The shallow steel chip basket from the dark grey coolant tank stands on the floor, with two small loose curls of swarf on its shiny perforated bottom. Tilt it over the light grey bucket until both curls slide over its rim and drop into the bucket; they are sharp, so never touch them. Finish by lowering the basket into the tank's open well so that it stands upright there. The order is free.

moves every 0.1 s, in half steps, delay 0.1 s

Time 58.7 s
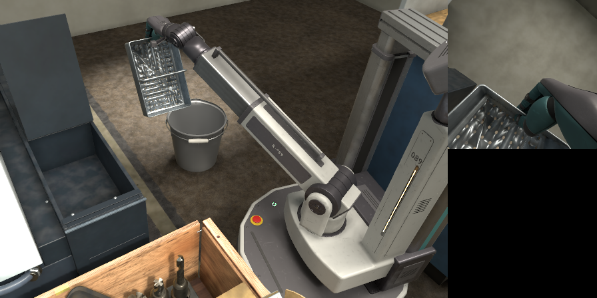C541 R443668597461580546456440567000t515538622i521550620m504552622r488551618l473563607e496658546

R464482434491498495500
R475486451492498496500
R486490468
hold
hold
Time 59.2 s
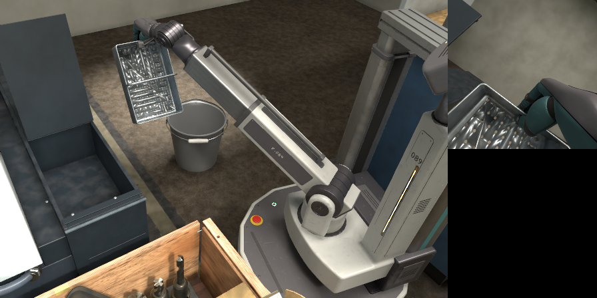C541 R436665584463583541453445569000t515538622i521550620m504552622r488551618l473563607e489651535

R499496498495498496500
hold
hold
R500496497498500497500
hold
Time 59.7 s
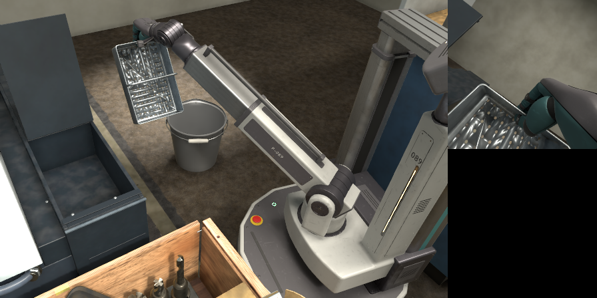C541 R436665584464584540452447570000t515538622i521550620m504552622r488551618l473563607e489651535

R499496498496500498500
hold
hold
R492492483495500496500
R482490463494500495500
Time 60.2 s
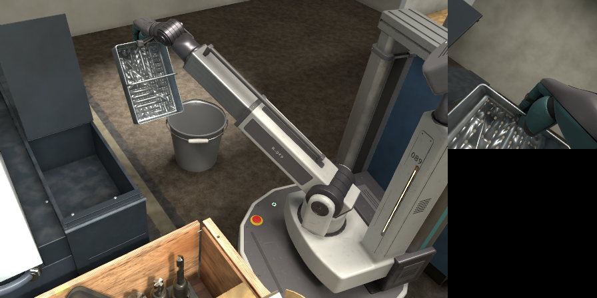C541 R436665583464585539452448570000t515538622i521550620m504552622r488551618l473563607e489650535

R470486442491500495500
R464484427491498495500
R457482415490498493500
R455480406487498493500t507535479
R452482401487498493500
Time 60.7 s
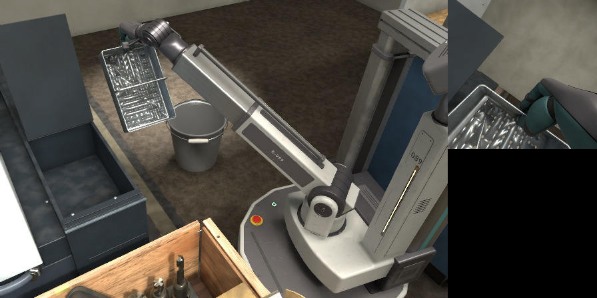C541 R426662563468589532449455573000t515538622i521550620m504552622r488551619l473563607e478643520

R450486399488496494500
R452492401488496494500
R454496401490498493500
R453500400490498493500
R453502400490498493500
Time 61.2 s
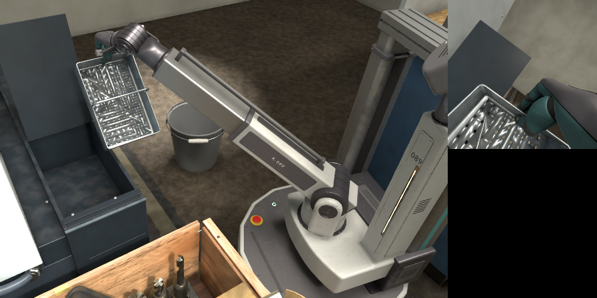C541 R414661539470592525446462575000t515538622i521550620m504552622r488551618l473563607e468639504

R456504400491498495500
R456504400491496495500
R456506400491496495500
R458506403491498495500
R462506411491498495500
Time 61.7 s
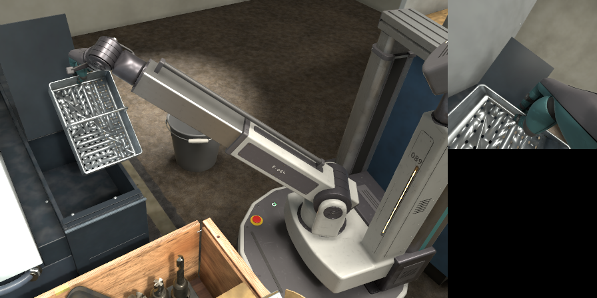C541 R402663512473594520443468576000t515538622i521550620m504552622r488551618l473563607e456638483

R467504424
R475502441494498495500
R484502459
R491500479
hold
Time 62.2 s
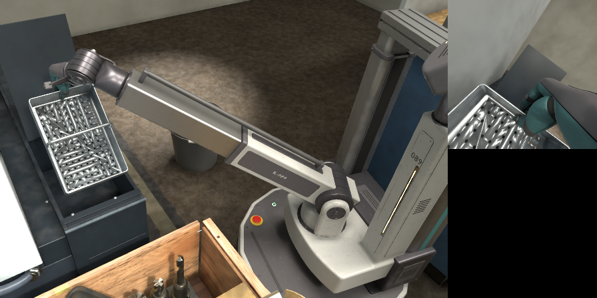C541 R395665496475595517442472576000t515538622i521550620m504552622r488551618l473563607e448638469

hold
hold
hold
R500494500495500496500
R501494502
R501494502496500498500i498485493r500497499
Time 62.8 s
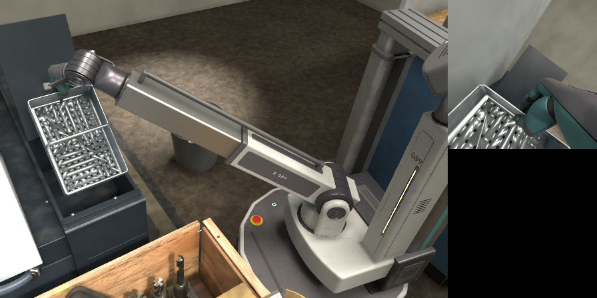C541 R395665496475596516442472576000t515538622i521550620m504552622r488551618l473563607e448638468

hold
hold
hold
R496512505
R490530513496502498500
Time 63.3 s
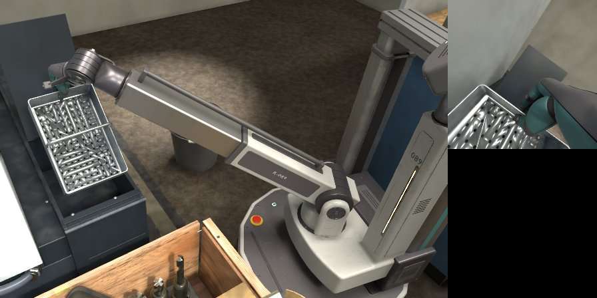C541 R395665496475596516442472576000t515538622i522551620m504553622r488551619l473563607e448638469

R484548522495502496500
R482558526491500495500
R480568530490500493500
R479570531487500493500
R480574530485500491500
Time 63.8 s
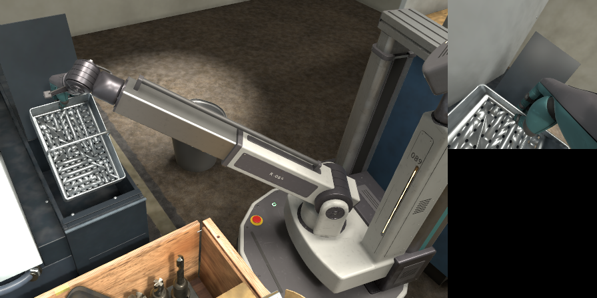C541 R391679502477596513442476578000t515538622i522551620m504553622r488551619l473563607e444649475

R482574529487500490500
R484574522488500491500
R487576520487500493500
R489578516485500491500
R491580512487500490500
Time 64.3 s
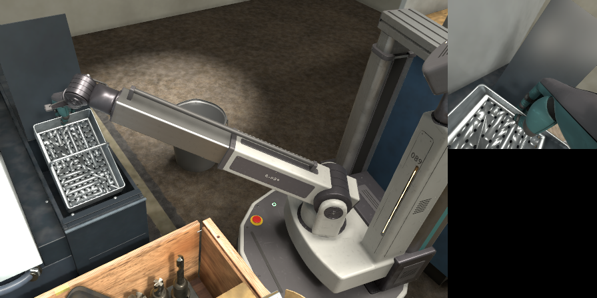C541 R386703509483599502440488579000t515539621i522551620m504553622r488551619l473563607e436668486

R495580509487500490500
R496580508485500491500
R496576508485500491500
R496572508487502490500
R496562505488502491500
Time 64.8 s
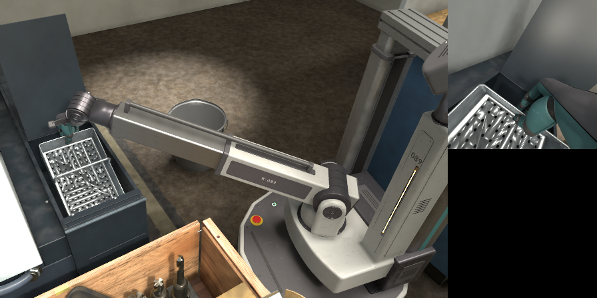C541 R384725511490599493440499580000t515539621i522551620m504553622r488552619l473563607e433684491

R496552505490500493500
R498542504491500495500
R500540503
R498542501495500496500
R498542501t506535478m501495498r501495498
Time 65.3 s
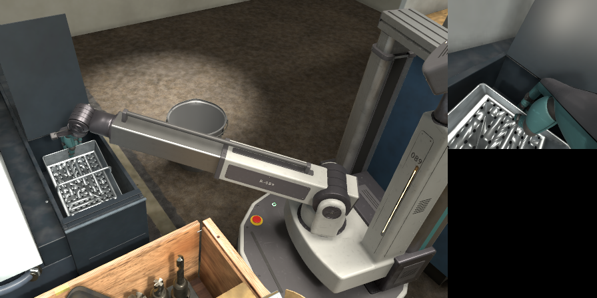C541 R384740512493599488440505580000t515539622i522551620m504553622r488551619l473563607e431695494

R500544500
R501542502
R501542502
R498542501
R500538500i497482492
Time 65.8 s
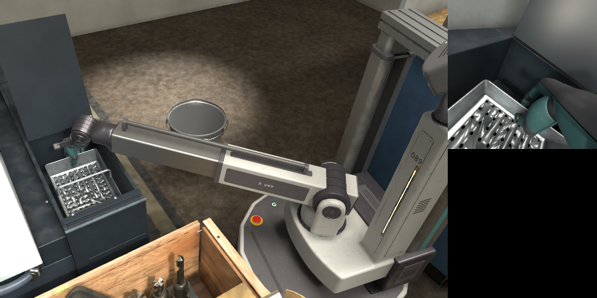C541 R384751512494599487440507580000t516540621i523552620m505553622r488551619l473563607e431703494

R500536500
R500528500
R500520500
R500514500
R500510500
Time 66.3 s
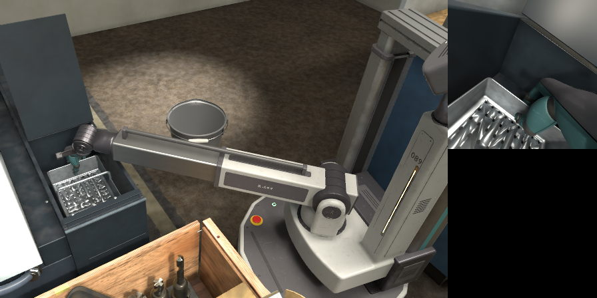C541 R383760512494599487440507580000t515540621i521552620m505553622r488551619l473563607e431711495

R500508500
hold
hold
R500510500504500502500t503518491i499491496m500498499r500497499
R500508500t500501500i500499500m500501500r500501500
Rt500499500i500501500l500501500
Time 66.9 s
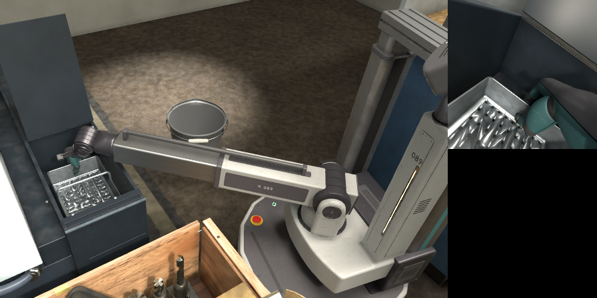C541 R383760512493599489440505580000t515540621i520553620m505553622r488551619l473563607e431712494

R500506500m500501500
R500500500t500500499m500501500r500501500l500502500
Rt500500499i500501500m500502500r500502500l500502500
R500496500t500496499i500505501m500505500r500505500l500505500
R500492500t500492500i500511502m500508500r500507500l500508500
R500484500t500489501i500512502m500511500r500511500l500509500
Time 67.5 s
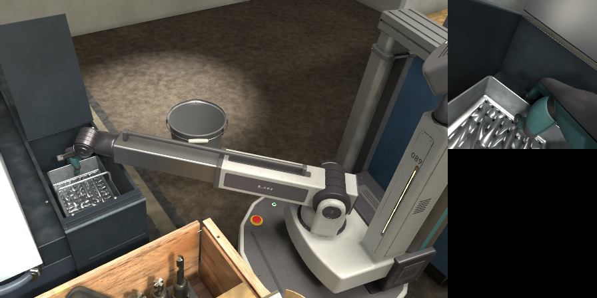C541 R383761513493599489440505580007t515536621i521557622m505557622r488556619l473568607e431712494

R500474500t500489501i500511501m500512500r500514500l500513499
R499456498t500490501i500511500m500512500r500510500l500512498
R500438497t500490501i500511500m499511501r500511500l500512497
R507422490t500489500i500511499m499511500r500512500l500510497
R514414479t500488500i500511500m500511500r500514500l500509497
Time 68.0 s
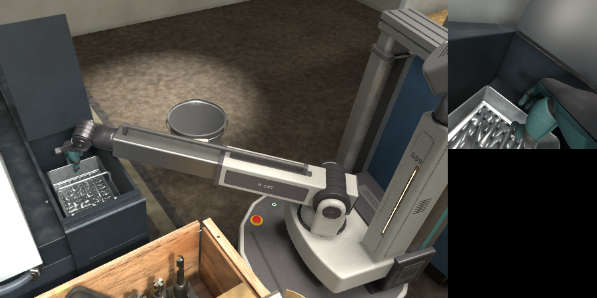C541 R384751512493599489440505580038t515521622i521574623m504574623r488571619l473584605e431704494

R520414470t500492500
R524414462m500504500
R525418458l499500500
R528420458
R531422456l500498501
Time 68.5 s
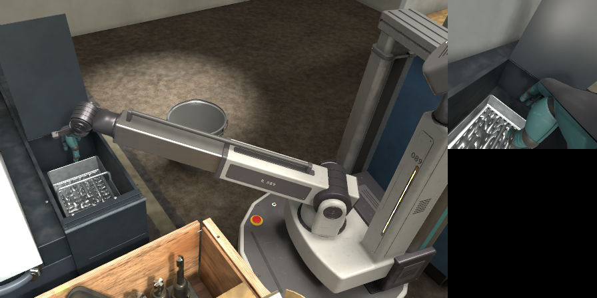C541 R390726503493599489440505580060t515510622i521585623m504585623r488585619l472593603e438681485

R532422453l500498501
R529430455l500498501
R524442462l500498501
R518458471l500498501
R513472480l500497501
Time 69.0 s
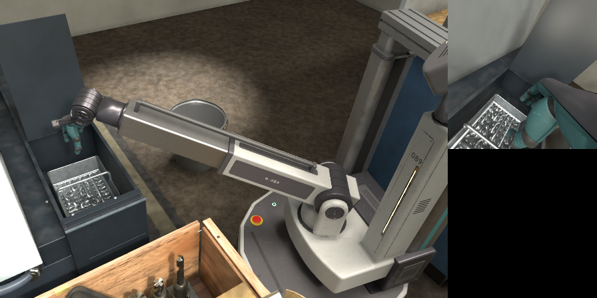C541 R397709492493599489440505580060t515510622i521585623m504585623r488585619l472590604e443668476

R507486490
Rl500498501
hold
R499500498
hold
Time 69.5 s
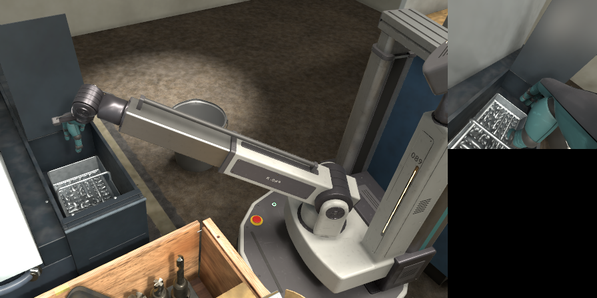C541 R399705490493599489440505580060t515510622i521585623m504585623r488585619l472587605e445664474

hold
hold
hold
hold
hold
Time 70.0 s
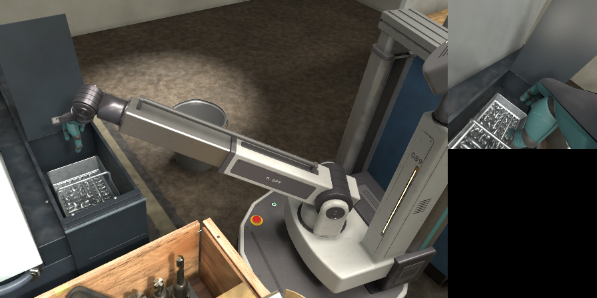C541 R399705490493599489440505580060t515510622i521585623m504585623r488585619l472587605e445664474

hold
hold
hold
hold
hold
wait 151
done
